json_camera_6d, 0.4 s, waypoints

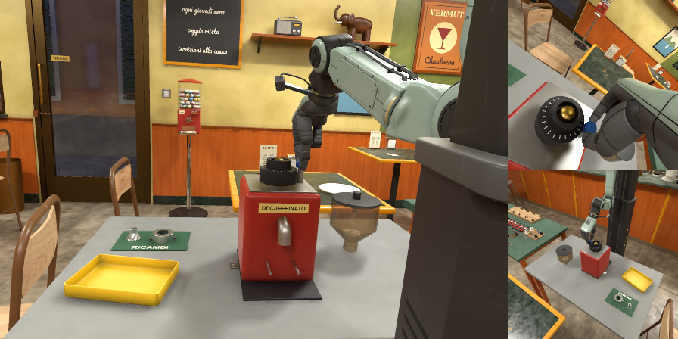R 114 -21 814, -5 98 21, -5 -21 98, 9, tips 20 36 148, 21 75 150, 8 52 80, -13 49 71. Camera 418, 5 -98 -21
{"arm": {"position": [0.114, -0.021, 0.814], "rotation": [-0.998, -0.035, -0.055, -0.047, -0.208, 0.977], "gripper": 0.009, "thumb": [0.020, 0.036, 0.148], "index": [0.021, 0.075, 0.150], "middle": [0.008, 0.052, 0.080], "ring": [-0.013, 0.049, 0.071]}}

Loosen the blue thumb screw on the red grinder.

{"arm": {"position": [0.115, -0.021, 0.813], "rotation": [-0.859, 0.065, -0.508, -0.509, -0.203, 0.836], "gripper": 0.000, "thumb": [0.020, 0.047, 0.145], "index": [0.023, 0.063, 0.146], "middle": [0.008, 0.053, 0.076], "ring": [-0.013, 0.050, 0.068]}}
